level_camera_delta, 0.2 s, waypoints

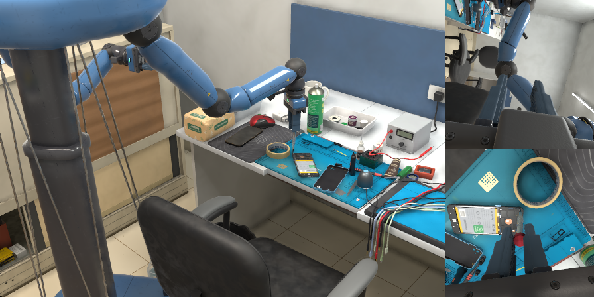R 219 896 1748, 0 100 0, -28 0 96, 16. L -271 677 1884, 86 1 -52, 0 -100 -1, 35. Base. Camera 1774, -2 49 87, 100 4 0

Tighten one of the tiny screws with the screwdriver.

R500501500500477500485 L500500500500499500500 B500500500
